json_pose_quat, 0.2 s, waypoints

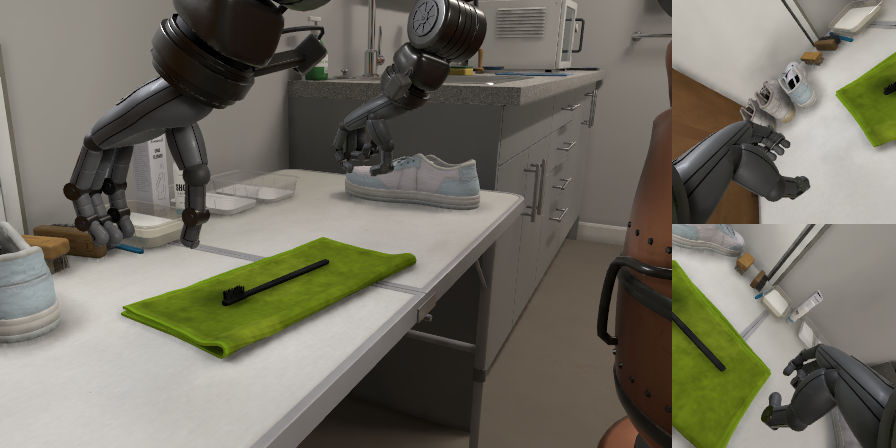R 393 -347 121, 2 1 -100, 59 -81 0, 17, tips 14 19 91, 14 59 92, 5 37 62, -8 34 55. L 654 -42 154, 0 0 -100, -85 53 -1, 43, tips 13 -12 104, 18 -67 105, 3 -67 106, -11 -68 102. Camera 640 385 275, -27 -92 -28, -96 28 0
{"right": {"position": [0.393, -0.347, 0.121], "rotation": [0.001, -0.950, -0.311, -0.009], "gripper": 0.017, "thumb": [0.014, 0.019, 0.091], "index": [0.014, 0.059, 0.092], "middle": [0.005, 0.037, 0.062], "ring": [-0.008, 0.034, 0.055]}, "left": {"position": [0.654, -0.042, 0.154], "rotation": [0.001, -0.486, 0.874, -0.003], "gripper": 0.043, "thumb": [0.013, -0.012, 0.104], "index": [0.018, -0.067, 0.105], "middle": [0.003, -0.067, 0.106], "ring": [-0.011, -0.068, 0.102]}}

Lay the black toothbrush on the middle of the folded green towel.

{"done": true}
